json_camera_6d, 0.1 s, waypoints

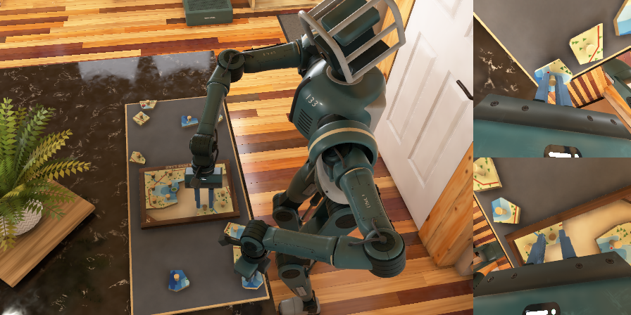R -99 143 1436, -1 85 52, -100 0 -2, 27. L 42 325 1285, -2 65 76, 59 -61 54, 13. Base. Camera 1236, 2 -66 -75
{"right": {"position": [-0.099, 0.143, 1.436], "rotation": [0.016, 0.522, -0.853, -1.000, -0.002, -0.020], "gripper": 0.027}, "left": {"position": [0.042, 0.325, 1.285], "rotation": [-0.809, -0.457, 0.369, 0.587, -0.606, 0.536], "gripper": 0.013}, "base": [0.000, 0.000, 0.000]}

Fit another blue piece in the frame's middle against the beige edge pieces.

{"right": {"position": [-0.111, 0.117, 1.435], "rotation": [0.009, 0.520, -0.854, -1.000, -0.014, -0.020], "gripper": 0.027}, "left": {"position": [0.037, 0.302, 1.275], "rotation": [-0.755, -0.508, 0.415, 0.656, -0.564, 0.502], "gripper": 0.000}, "base": [0.000, 0.000, 0.000]}
